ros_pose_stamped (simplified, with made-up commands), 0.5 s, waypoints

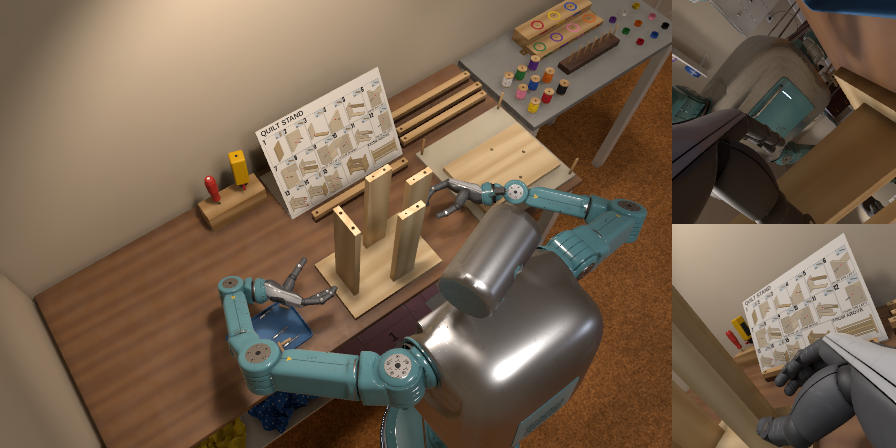R 438 -175 965, 0 96 -28, 100 0 -1, 38, tips 15 20 124, 21 73 125, 4 73 125. L 449 204 969, 11 -99 3, 99 11 -1, 96, tips 15 12 123, 21 -102 125, 4 -106 125. Base. Camera -158 535 2397, 43 -28 -86, -57 -82 -2
right_pose: {position: {x: 0.4379, y: -0.1750, z: 0.9648}, orientation: {x: -0.568, y: -0.562, z: -0.424, w: 0.426}}
right_gripper: {position: 0.0379}
right_thumb: {thumb_x: 0.0154, thumb_y: 0.0201, thumb_z: 0.1244}
right_index: {index_x: 0.0211, index_y: 0.0731, index_z: 0.1251}
right_middle: {middle_x: 0.0042, middle_y: 0.0730, middle_z: 0.1253}
left_pose: {position: {x: 0.4488, y: 0.2044, z: 0.9688}, orientation: {x: 0.462, y: 0.522, z: -0.481, w: 0.532}}
left_gripper: {position: 0.0960}
left_thumb: {thumb_x: 0.0153, thumb_y: 0.0121, thumb_z: 0.1230}
left_index: {index_x: 0.0207, index_y: -0.1023, index_z: 0.1253}
left_middle: {middle_x: 0.0037, middle_y: -0.1063, middle_z: 0.1253}
base: {forward: 0.0000, left: 0.0000, turn_left: 0.000}

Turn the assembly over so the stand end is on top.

right_pose: {position: {x: 0.4381, y: -0.1754, z: 0.9650}, orientation: {x: -0.568, y: -0.563, z: -0.424, w: 0.426}}
right_gripper: {position: 0.0377}
right_thumb: {thumb_x: 0.0152, thumb_y: 0.0196, thumb_z: 0.1240}
right_index: {index_x: 0.0211, index_y: 0.0733, index_z: 0.1251}
right_middle: {middle_x: 0.0043, middle_y: 0.0728, middle_z: 0.1249}
left_pose: {position: {x: 0.4391, y: 0.1693, z: 0.9431}, orientation: {x: 0.504, y: 0.500, z: -0.498, w: 0.497}}
left_thumb: {thumb_x: 0.0152, thumb_y: 0.0125, thumb_z: 0.1234}
left_index: {index_x: 0.0208, index_y: -0.1062, index_z: 0.1237}
left_middle: {middle_x: 0.0037, middle_y: -0.1064, middle_z: 0.1252}
base: {forward: 0.0000, left: -0.0001, turn_left: 0.000}
